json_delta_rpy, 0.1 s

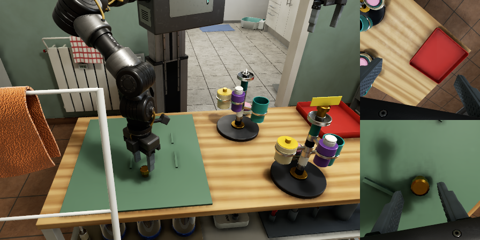R 546 -426 66, 0 1 -100, 94 33 0, 52. L 562 264 393, 0 0 -100, 0 100 0, 110. Base. Camera 1112 -619 647, -71 40 -58, 50 87 0

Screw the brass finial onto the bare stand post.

{"right": {"position": {"x": 0.2, "y": -0.5, "z": -6.6}}}
